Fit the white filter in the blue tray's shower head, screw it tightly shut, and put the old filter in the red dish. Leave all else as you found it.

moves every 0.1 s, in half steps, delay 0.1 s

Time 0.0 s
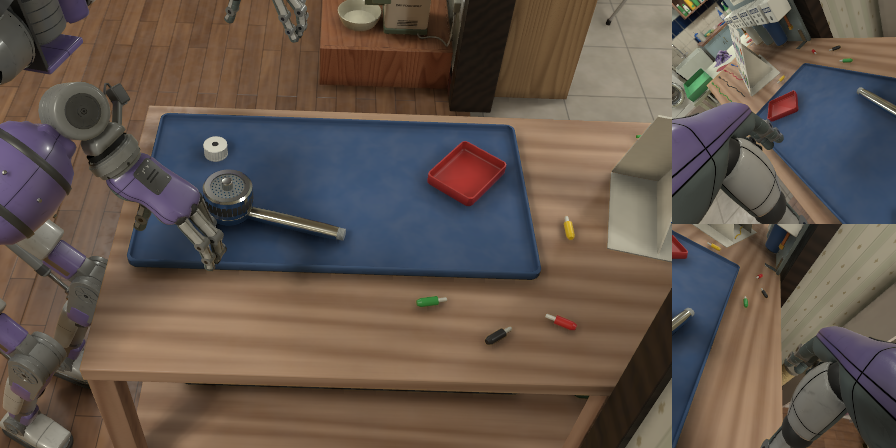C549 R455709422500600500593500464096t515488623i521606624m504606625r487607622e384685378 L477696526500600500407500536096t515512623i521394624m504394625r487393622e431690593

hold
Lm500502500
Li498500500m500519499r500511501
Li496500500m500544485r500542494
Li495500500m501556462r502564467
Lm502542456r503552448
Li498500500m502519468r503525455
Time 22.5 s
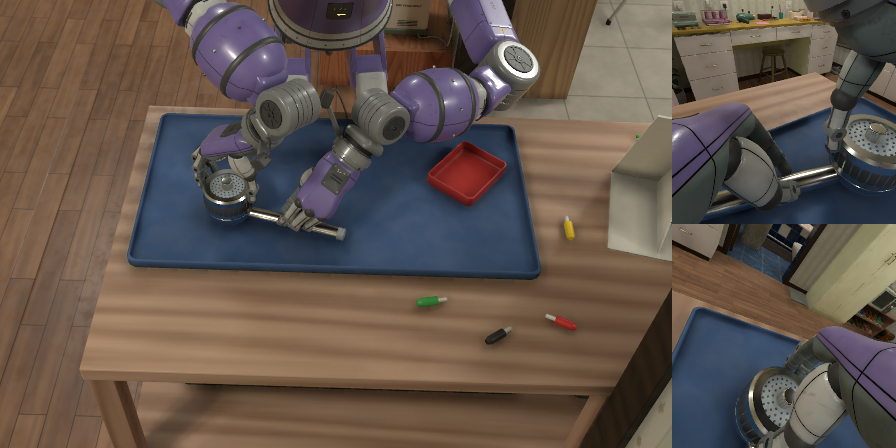C549 R465735471500600500405500532071t514505625i521591626m504591625r488587622e445667518 L488743464446583514527501596002t517466624i516442625m506456570r490460562e580718525

R499500502500394500500e413516527
R499502502500394500500e405532531
R499500502500396500500e402538539
R498500499501396498500e400552545
R497500498500396497500
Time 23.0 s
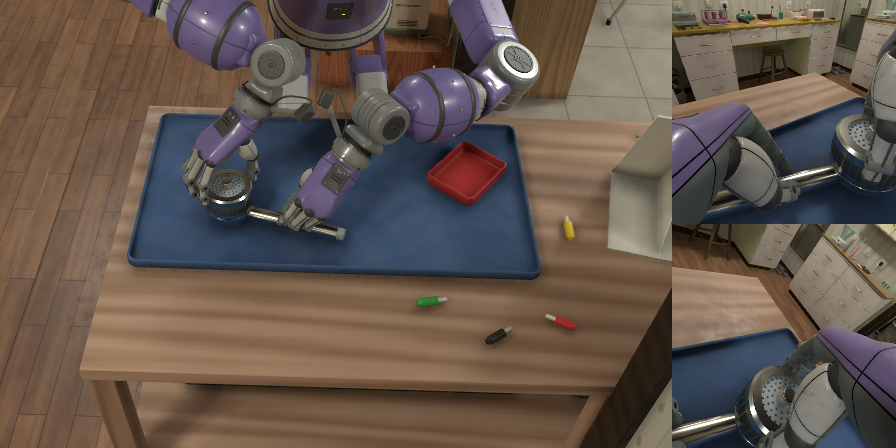C549 R465735471499600500421500439071t515506625i522591626m504591625r488587622e423671526 L488743464446583514527501596002t517466624i516442625m506456570r490460562e580718525

R496500499500394497500t503534495i499478499
R497500500500394500500
R497500498500396500500e443526557
R497500498501398498500
R497500498501406496500
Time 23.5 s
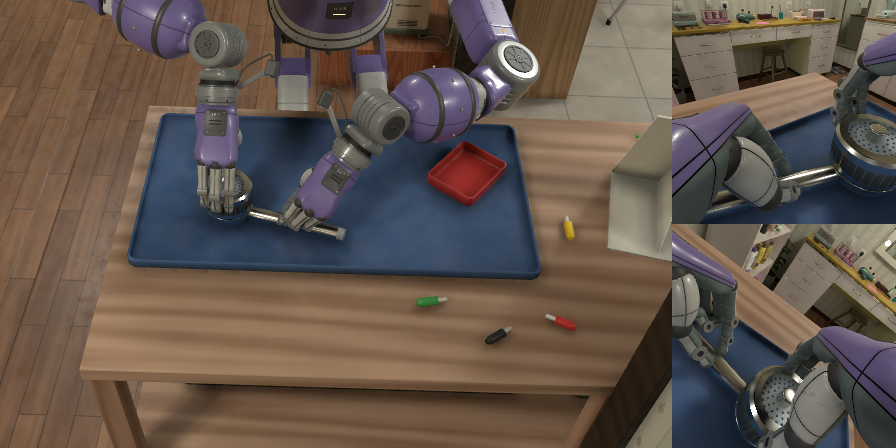C549 R465735472498600500508500400071t515506625i521592625m504591625r488587622e403680541 L488743464446583514527501596002t517466624i516442625m506456570r490460562e580718525

R498500496501418496500
R498500496500454497500
hold
R500500497500498500500
hold
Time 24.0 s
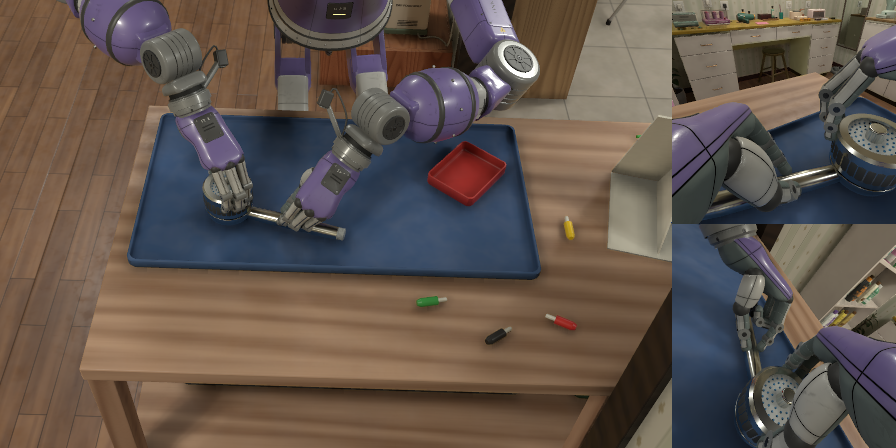C549 R464735471500600500560500420071t515506625i521592625m504591625r488587622e399685545 L488743464446583514527501596002t517466624i516442625m506456570r490460562e580718525

hold
Rt501524498i499484500m501492500
R501498498t500507500i500495500m500498500
R501498498500502500500t500499500i500501500m500501500r500501500
R501498498500504500500t500499500i500501500m500501500r500502500
R500498500500508500500t500499500i500502500m500502500r500503500
R500498500500518500500t500499500i500503500m500503500r500503500
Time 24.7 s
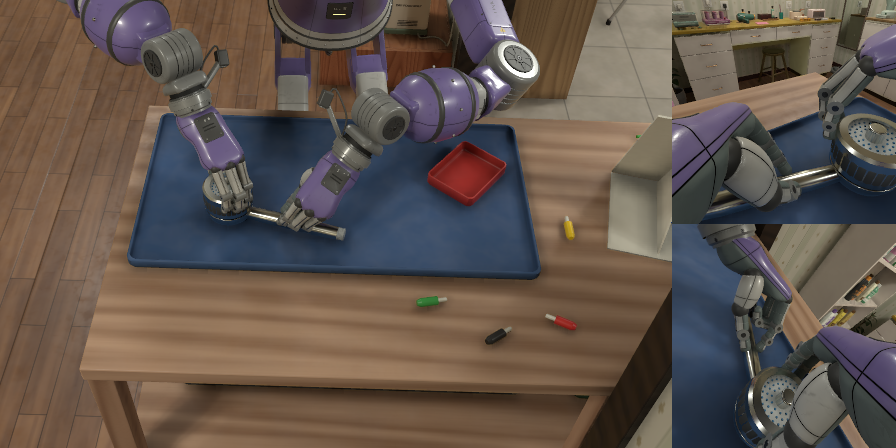C549 R464734471500600500559500419075t515503625i521593625m504592625r488587622e399684545 L488743464446583514527501596002t517466624i516442625m506456570r490460562e580718525

R500502500500546500500t501493500i500506500m500506500r500508500e503502495
R501502498502574501500t501488499i500507500m500510500r500514500e509508484
R501502498500590500500t500490499m500507500r500511500
R501500498500602500500i500503500r500507500
R501500498500604500500t500499500
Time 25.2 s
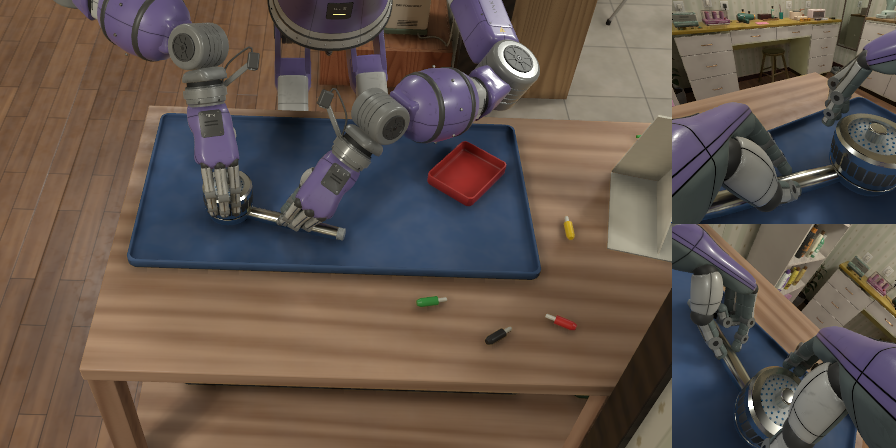C549 R464734472500600501513501401094t515492624i521601625m504602625r487601622e401685542 L488743464446583514527501596002t517466624i516442625m506456570r490460562e580718525

R502500497500604500500e569472436
R502502497500606500500e578466438
R501500498500606503500
R500502497503604502500e583478448
R501504498502604501500e586468458
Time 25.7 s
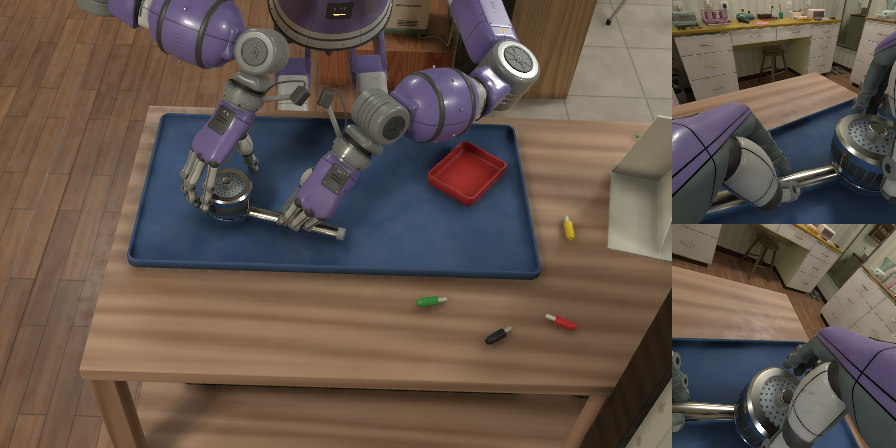C549 R465734471501600499426500433096t515491624i522603625m504602625r487603622e418678527 L488743464446583514527501596002t517466624i516442625m506456570r490460562e580718525

R501502498502606501500e586462468
R501500498502606501500e586470472
R500500497502602501500e571492476
R500500497500604500500e559506478
R500502497500604500500e550514481
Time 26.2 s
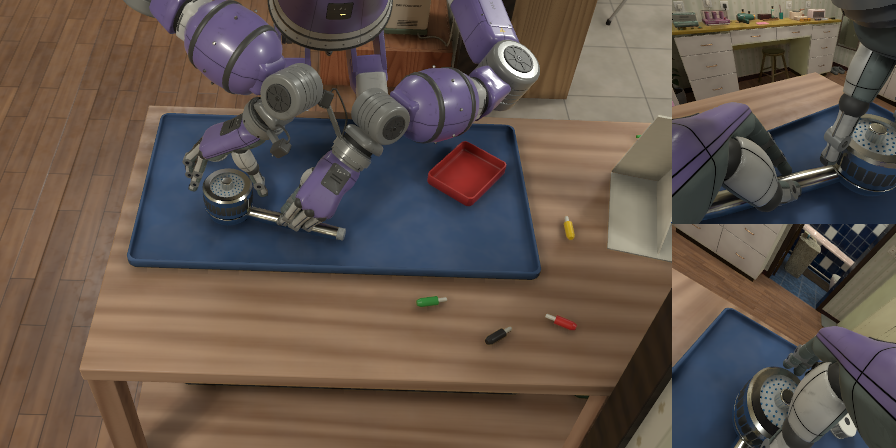C549 R465734471500600500403500523096t515491624i522603625m504602625r487603622e440672518 L488743464446583514527501596002t517466624i516442625m506456570r490460562e580718525

R500500497500602500500e540516484
R498500499502604501500e535514488
R498502499500604500500e523510492
R500502497500602500500
R500500497500602500500
